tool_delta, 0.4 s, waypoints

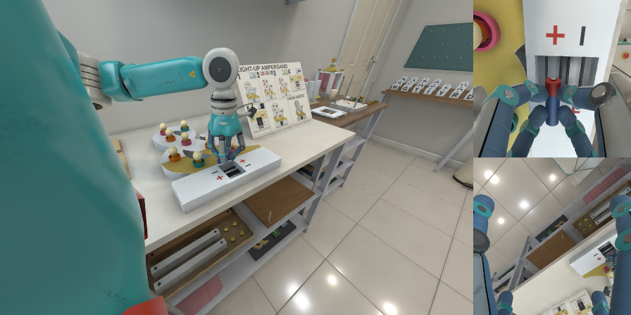R 186 -64 120, 0 100 0, -62 0 78, 126, tips 0 -73 123, 72 0 123, 0 72 123, -72 0 123. L -28 244 362, 0 100 1, 99 0 -15, 16, tips 0 15 121, 14 0 122, 0 -15 122, -15 0 122. Base. Head 52 34. Camera 319, 0 57 82, 100 0 0

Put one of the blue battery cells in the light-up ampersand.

L507508522500500502485t500493497i486501492m500512493r514501493 E499499
